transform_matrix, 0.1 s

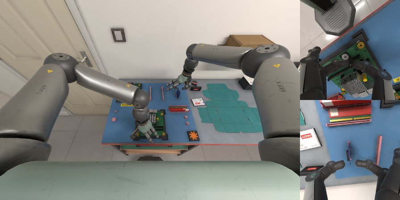R 654 -236 106, -2 5 -100, 2 100 4, 23, tips 0 -21 129, 23 102 129, 0 20 130, -23 103 129. L 338 36 70, -2 -2 -100, 63 78 -2, 8, tips 0 15 129, 23 -80 145, 0 -10 130, -23 -86 142. Base. Head 0 54. Camera 130 -1 693, 58 0 -81, 0 -100 0
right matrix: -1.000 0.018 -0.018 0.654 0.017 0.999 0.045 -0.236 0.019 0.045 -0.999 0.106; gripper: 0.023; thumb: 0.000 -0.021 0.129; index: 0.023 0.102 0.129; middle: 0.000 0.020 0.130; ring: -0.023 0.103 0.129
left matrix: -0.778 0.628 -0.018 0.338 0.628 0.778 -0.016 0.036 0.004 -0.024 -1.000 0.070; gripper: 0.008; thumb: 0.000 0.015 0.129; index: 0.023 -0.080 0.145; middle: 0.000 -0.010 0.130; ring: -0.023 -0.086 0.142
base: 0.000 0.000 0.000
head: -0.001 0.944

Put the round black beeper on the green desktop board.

right matrix: -1.000 0.020 -0.010 0.662 0.019 0.999 0.042 -0.239 0.011 0.042 -0.999 0.104
left matrix: -0.849 0.528 -0.008 0.334 0.528 0.849 -0.025 -0.011 -0.007 -0.026 -1.000 0.069; gripper: 0.000; thumb: 0.000 0.003 0.122; index: 0.023 -0.079 0.145; middle: 0.000 0.009 0.118; ring: -0.023 -0.087 0.141
